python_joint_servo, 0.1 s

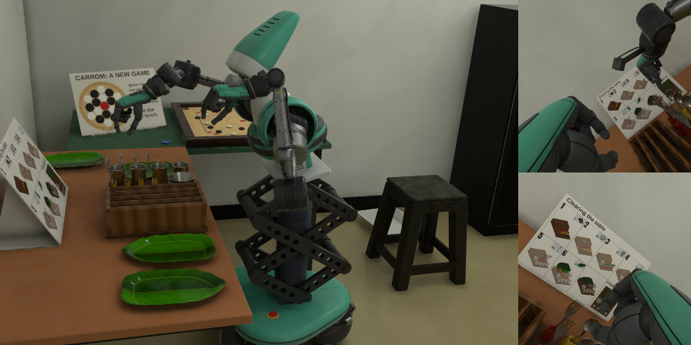R joints 124 -1 -84 74 58 -88 76, 603 138 262, 21 0 -98, 98 -2 21, 8, tips 15 31 124, 15 64 126, 6 43 75, -10 40 66, -21 39 59. L joints 40 59 49 140 86 -105 24, 370 330 350, 47 -9 -88, -87 14 -48, 8, tips 15 -30 125, 15 -63 126, 7 -44 74, -10 -40 66, -21 -39 59. Torso joints 132. Base. Camera 673 1929 816, -26 -90 -36, -96 26 4
right.servo_j([2.160, -0.025, -1.458, 1.298, 1.005, -1.543, 1.322])
right.gripper.move(0.008)
right.move_thumb(0.015, 0.031, 0.124)
right.move_index(0.015, 0.064, 0.126)
right.move_middle(0.006, 0.043, 0.075)
right.move_ring(-0.010, 0.040, 0.066)
right.move_little(-0.021, 0.039, 0.059)
left.servo_j([0.699, 1.026, 0.860, 2.440, 1.495, -1.841, 0.419])
left.gripper.move(0.008)
left.move_thumb(0.015, -0.030, 0.125)
left.move_index(0.015, -0.063, 0.126)
left.move_middle(0.007, -0.044, 0.074)
left.move_ring(-0.010, -0.040, 0.066)
left.move_little(-0.021, -0.039, 0.059)
torso.move(0.132)
base.move(0.000, 0.000, 0.000)

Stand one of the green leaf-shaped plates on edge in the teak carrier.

right.gripper.move(0.055)
right.move_thumb(0.015, -0.001, 0.125)
right.move_index(0.020, 0.097, 0.127)
right.move_middle(0.005, 0.069, 0.118)
right.move_ring(-0.010, 0.040, 0.065)
left.gripper.move(0.009)
left.move_index(0.015, -0.064, 0.126)
left.move_little(-0.022, -0.040, 0.059)
